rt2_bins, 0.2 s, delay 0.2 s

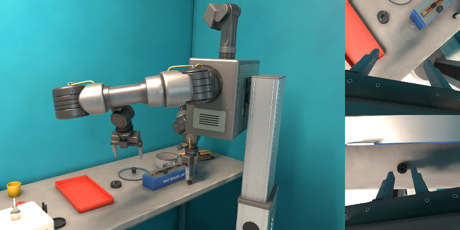R 263 -215 47, 0 0 -100, -12 -99 0, 36. L 412 122 230, 14 -41 -90, -95 -32 0, 97. Base. Camera -288 1141 656, 43 -88 -20, -89 -45 4

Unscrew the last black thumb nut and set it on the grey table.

0 136 133 146 127 128 54 171 128 128 128 128 128 128 30 128 128 128
